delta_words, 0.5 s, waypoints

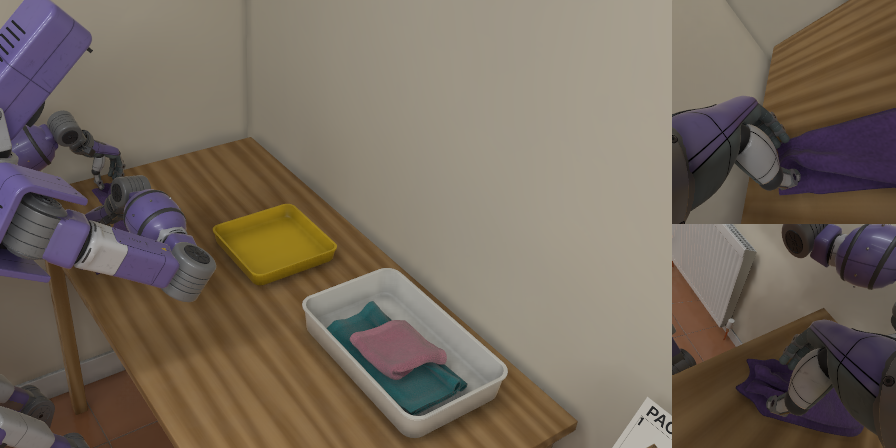R -500 1185 1581, 0 100 0, -86 0 52, 49, tips 15 15 124, 21 79 125, 4 79 126, -13 79 121. L -550 1184 1888, 0 100 0, -57 0 -82, 41, tips 15 -19 124, 21 -74 126, 4 -75 125, -12 -75 122. Base. Camera 2022, 3 57 82, 100 -5 0

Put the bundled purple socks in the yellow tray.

R right 2 up 28 away 13 cw 15 open 13t500493500i500507500m500507500r500507500 L right 7 up 48 near 2 tipaway 1 cw 6 tipright 1 open 1t500500500i500500500m500499500r500500500
